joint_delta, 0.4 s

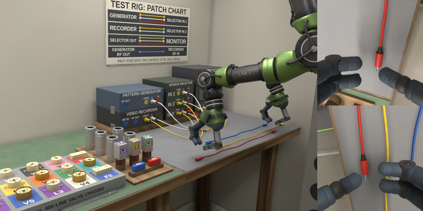R joints 1 -32 107 -2 -107 4, 192 -237 47, 13 -8 -99, 99 -7 14, 19, tips 0 -18 129, 12 18 131, -12 18 130. L joints 5 -31 107 -12 -98 -7, 238 271 47, 29 12 -95, -95 12 -28, 19, tips 0 19 129, 12 -18 131, -12 -17 130. Torso joints 757. Base. Camera -328 1110 413, 66 -72 -21, -73 -68 3

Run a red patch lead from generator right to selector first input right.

R510500493500499500501t500500500i500501500m500501500 L508498497504504505499t500499500i500500500m500499500 B500500500
